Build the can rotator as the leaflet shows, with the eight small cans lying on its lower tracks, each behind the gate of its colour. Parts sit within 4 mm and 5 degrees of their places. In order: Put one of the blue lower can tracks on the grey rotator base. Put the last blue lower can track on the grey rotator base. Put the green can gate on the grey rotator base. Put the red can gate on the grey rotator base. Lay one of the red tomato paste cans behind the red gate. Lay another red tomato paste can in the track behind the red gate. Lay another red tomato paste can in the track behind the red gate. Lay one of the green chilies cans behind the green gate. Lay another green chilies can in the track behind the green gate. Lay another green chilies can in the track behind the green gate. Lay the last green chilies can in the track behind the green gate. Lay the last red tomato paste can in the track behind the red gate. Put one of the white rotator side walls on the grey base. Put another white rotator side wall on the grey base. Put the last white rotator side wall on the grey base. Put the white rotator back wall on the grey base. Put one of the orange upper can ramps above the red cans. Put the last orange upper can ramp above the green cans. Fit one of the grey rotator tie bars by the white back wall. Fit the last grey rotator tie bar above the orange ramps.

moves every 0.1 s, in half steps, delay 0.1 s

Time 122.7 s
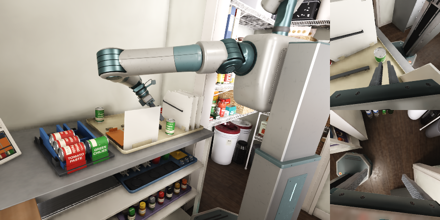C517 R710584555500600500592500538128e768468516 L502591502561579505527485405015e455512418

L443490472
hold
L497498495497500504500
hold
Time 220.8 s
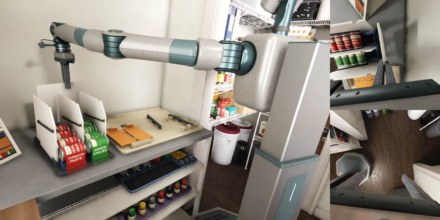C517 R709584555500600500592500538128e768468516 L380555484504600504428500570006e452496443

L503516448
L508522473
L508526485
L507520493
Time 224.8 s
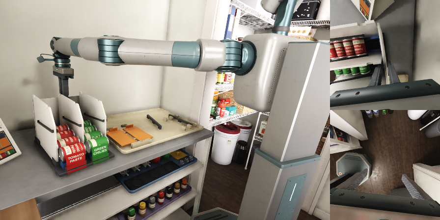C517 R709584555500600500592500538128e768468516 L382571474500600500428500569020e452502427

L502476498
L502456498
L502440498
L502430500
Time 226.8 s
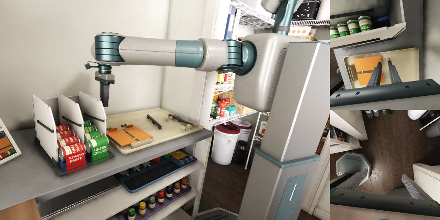C517 R710584555500600500592500538128e768468516 L428581494499600500433500574025e454502414

L561618509e498522516
L546604504
L528582502
L512554500
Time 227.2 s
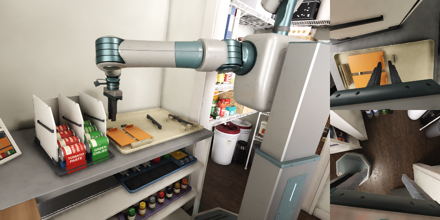C517 R710584555500600500592500538128e768468516 L436598496499600500433500575025e454504416

hold
hold
hold
L502498498
hold
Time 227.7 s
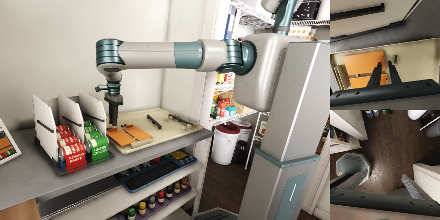C517 R710584555500600500592500538128e768468516 L437603496500600500433499575025e454506418

hold
hold
L500498498
L498500498
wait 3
L505508497500502500500
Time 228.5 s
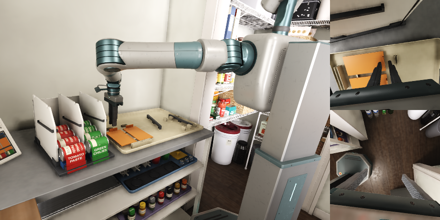C517 R710584555500600500592500538128e768468516 L436604496500600500433499575025e454506418

L505520495
L505532495
L503538496
L503536496
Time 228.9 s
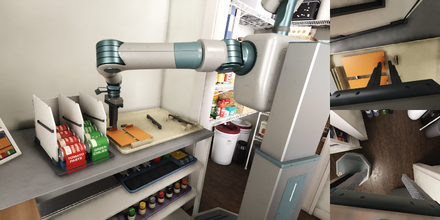C517 R710584555500600500592500538128e768468516 L437608495500600500434500575025e454508418

L503530496
L500518498500500500500
hold
hold
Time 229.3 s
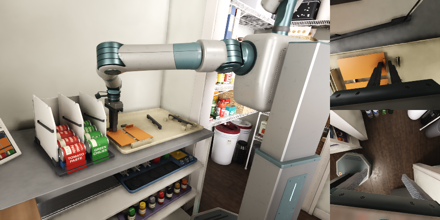C517 R710584555500600500592500538128e768468516 L437612495500600500434500575025e454509419

L502498498500500500475
hold
hold
hold
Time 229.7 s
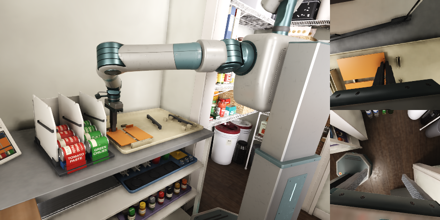C517 R710584555500600500592500538128e768468516 L437612495500600500434500575005e454509420

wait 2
L500484498
L500468498
L500448498500494500500
L503434496500484498500
L503410492501466496500
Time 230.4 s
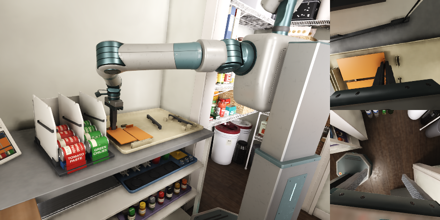C517 R710584555500600500592500538128e768468516 L437609495500600500434500575005e454508418

L506392487501448494500
L506378475499432494500
L509376465499420492500
L511382453497414492500
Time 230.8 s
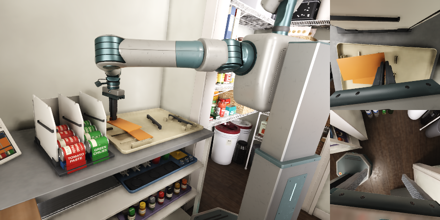C517 R710584555500600500592500538128e768468516 L437592493502600501417501555005e455503412

L512392445497412492500
L511404437495412491500
L509412433495410491500
L510420431495410489500e523482437
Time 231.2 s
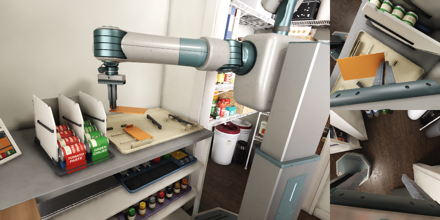C517 R710584555500600500592500538128e768468516 L439572484506600502400506501005e459496399

L508424428495410489500e525486439
L504428428493412489500e526490443
L502430428491412491500e526490447
L498434427491412491500
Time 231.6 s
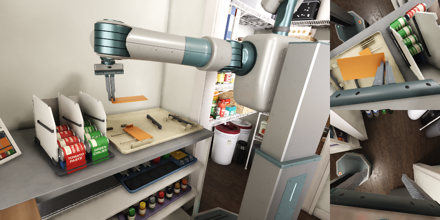C517 R710584555500600500592500538128e768468516 L440559472511599503414511450005e463494389

L494436426491412491500
L489440422490412488500
L483444419490412488500
L473452416488412488500e523494463
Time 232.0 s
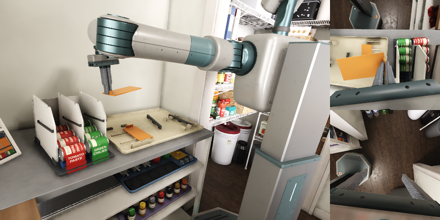C517 R710584555500600500592500538128e768468516 L439550461513599505445511417005e467492382

L466458414488412488500
L456468411486412488500
L451478406486412488500
L443486403484412488500e517472480
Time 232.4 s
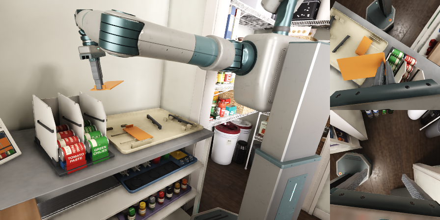C517 R710584555500600500592500538128e768468517 L433543447518598506494507400005e471491376

L436494398484414488500e516462484
L428502397483420490500e508456497
L427508401485426492500e501470504
L433512414487442494500e494486511
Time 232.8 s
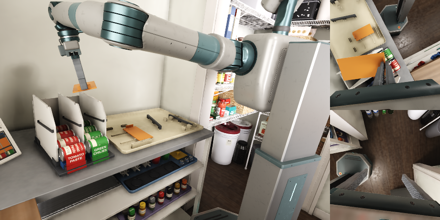C517 R710584555500600500592500538128e768469516 L421542428523597507548495413005e473484374

L447516432490456497500e488502512
L466518455494474497500e493504509
L483518475496488499500
L495512491
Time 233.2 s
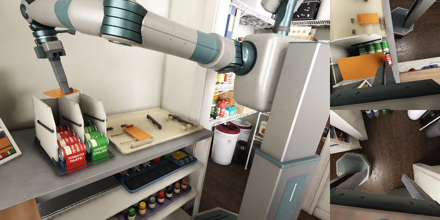C517 R709584555500600500592500538128e768468517 L412545417525597508569488428005e472484376

hold
hold
hold
hold
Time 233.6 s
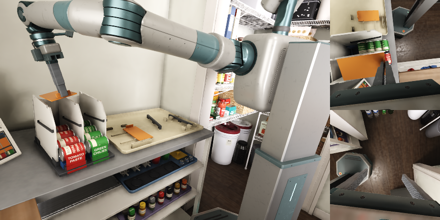C517 R709584555500600500592500538128e768468517 L412546417525597507569488428005e472484376

L504496501502498500500
L508494501
L508498501
L506506501500498500500
L504520501
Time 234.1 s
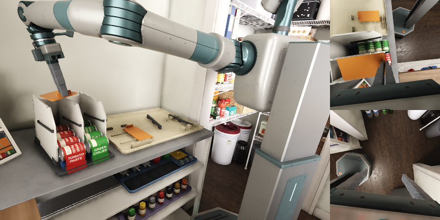C517 R709584555500600500592500538128e768468517 L412546417524597508570488429005e472484375

L502532500502500502500
L502544500
L502552500503500505500
L502558498499500508500
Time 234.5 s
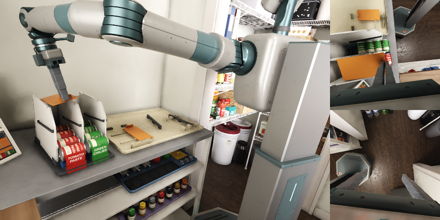C517 R709584555500600500592500538128e768468517 L412551417524597508570489429005e472485375

L504562499494498511500
L504566501485498518500e508500489
L504566503483500522500e510500487
L503562505481500524500
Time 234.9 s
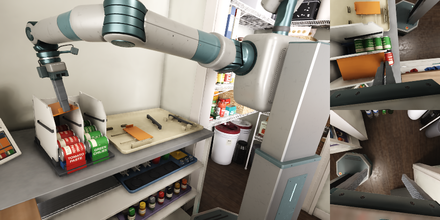C517 R709584555500600500592500538128e768468517 L412562417519598505571490430005e474485373

L505554505485500520500
L506544501490500515500
L504534499
L505520495
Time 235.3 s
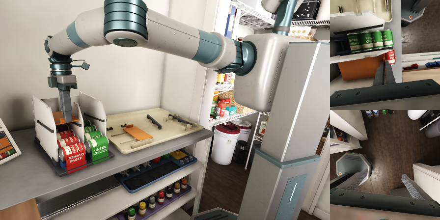C517 R710584555500600500592500538128e768468516 L413572418507600495572492431005e474484372

L507508493500500500500
L507502493498500498500
L507500495497500495500
L502500498495500495500
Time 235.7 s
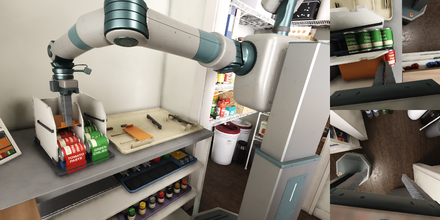C517 R709584555500600500592500538128e768468516 L414575418506600495572492431005e475484372

L500502500
hold
hold
L502498500500500500500
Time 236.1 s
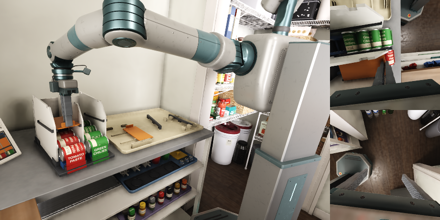C517 R709584555500600500592500538128e768468516 L414576417508599492572488431005e473484374

hold
hold
hold
L502500498500500500511
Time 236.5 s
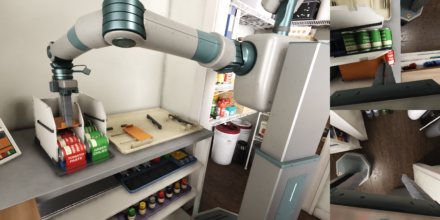C517 R710584555500600500592500538128e768469516 L414576418509599492572488431005e473485374

hold
hold
hold
L500490498
L500476498
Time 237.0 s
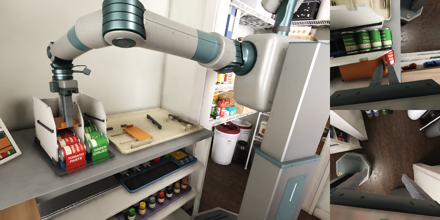C517 R710584555500600500592500538128e768469516 L414576418509599492572488431016e473485374

L500458498
L502444498
L504428499e510492489
L502412500e510492489
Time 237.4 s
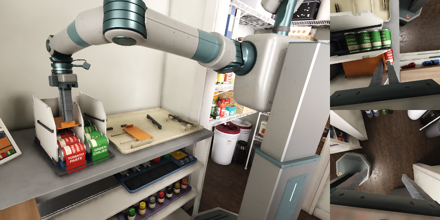C517 R709584555500600500592500538128e768469516 L414569417509599492572488431016e474483373

L502412500e507496491
L504424503e505490497
L508442513e500494502
L515450534
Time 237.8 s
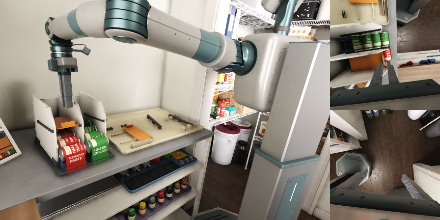C517 R710584555500600500592500538128e768468517 L414556418509599492572488431016e475482372

L526454562
L538454588502500500500
L547460610502502502508
L555470623504502503500
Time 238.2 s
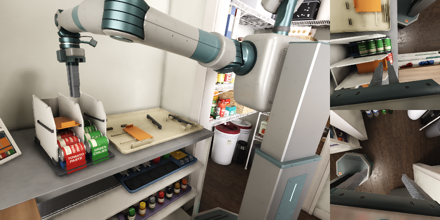C517 R710584555500600500592500538128e768468517 L419547431508599492572489431024e472482375

L559488625
L561508626504502501500e462532553
L562528622504504503500
L560544619504504503500
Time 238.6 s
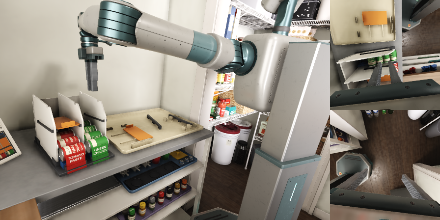C517 R710584555500600500592500538128e768469517 L429547453506600493571491430024e467486384

L559558613506504503500
L559568609506504503500
L558576605
L556580603504504503500
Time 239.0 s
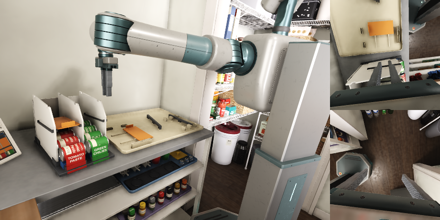C517 R710584555500600500592500538128e768468516 L439558472504600495569494428024e461492394

L553584600506504503500
L550584602506504503500
L548584602506502503500
L548584604504502503500
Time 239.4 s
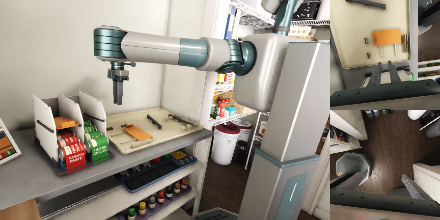C517 R710584555500600500592500538128e768468516 L446571487503600497568496427024e457498403

L544588601503502505500
L541592599503504505500
L534596588
L528600573504502503500e498554574
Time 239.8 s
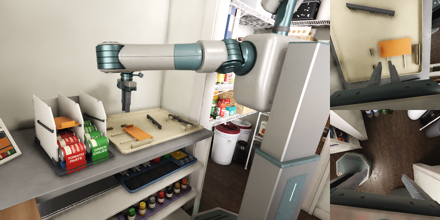C517 R710584555500600500592500538128e768468516 L454588506501600498567498426024e454511422

L519592551
L510576528
L505550511
L502526502
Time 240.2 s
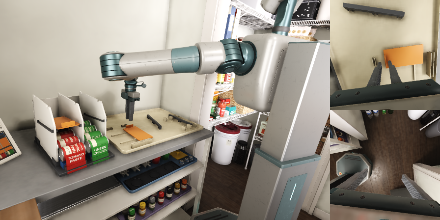C517 R710584555500600500592500538128e768468516 L456602513500600499567499425024e454517430

L502508500
hold
hold
hold
L505508497
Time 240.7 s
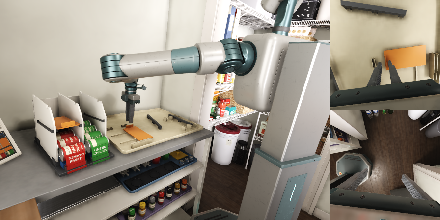C517 R710584555500600500592500538128e768468516 L457604513500600500567500425024e454518430

L506520497500502500500
L506532497
L505538497
L502536498
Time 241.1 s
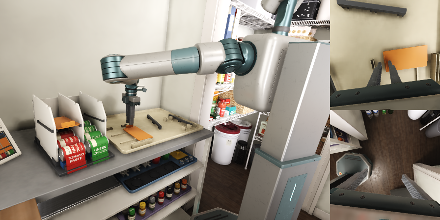C517 R710584555500600500592500538128e768468516 L457607513500600500566500425024e454519430

L502530498
L502518498
hold
hold
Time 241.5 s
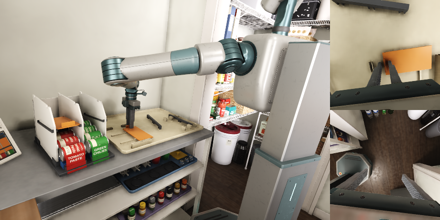C517 R710584555500600500592500538128e768468516 L458612513500600500566500425024e455521431

L500498498502500500476
hold
hold
hold
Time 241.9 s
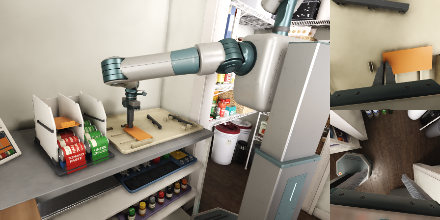C517 R710584555500600500592500538128e768468516 L458612513500600500566500425005e455521431

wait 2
L500486500
L500470500
L500448498500506500500
L503432496500514500500
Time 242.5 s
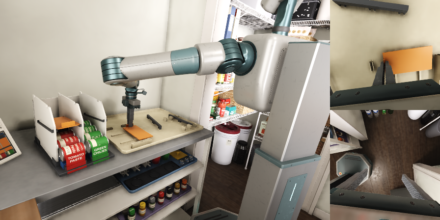C517 R710584555500600500592500538128e768468516 L458609513500600501565501424005e455520430

L505410497500530498500
L507390495501544496500
L509374491501558494500
L514366486503568494500
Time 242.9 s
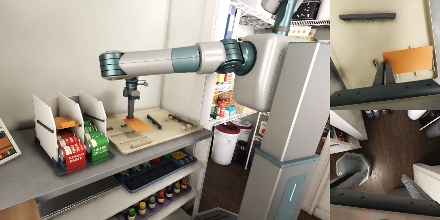C517 R710584555500600500592500538128e768468516 L458592512501600501547500412005e454514427

L517364480503578494500
L516366474505584495500
L517372468505588493500
L513378461507590493500
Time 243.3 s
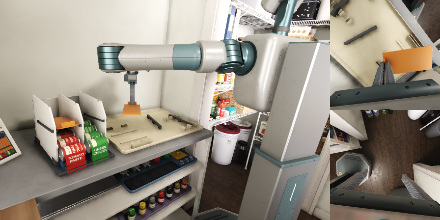C517 R710584555500600500592500538128e768468516 L460572509504600502508502400005e453508424

L511386453507590493500
L506394444509590495500
L497404433509590495500
L490412426511590495500
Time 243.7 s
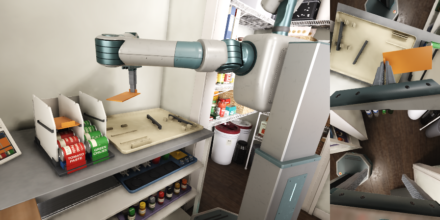C517 R710584555500600500592500538128e768468516 L462553502509600503457507410005e454502417

L483422419511588495500
L476432412513588496500
L469444407513590496500
L461454402515590496500
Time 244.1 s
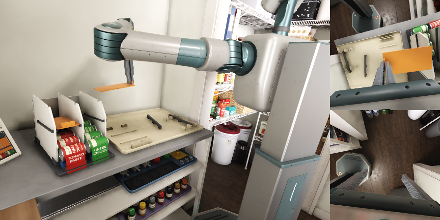C517 R710584555500600500592500538128e768468516 L459540488514599505418514444005e457496405

L456466397514590498500e534474418
L450478392516588498500e538478418
L447490390516588498500e539484423
L443500387518588499500
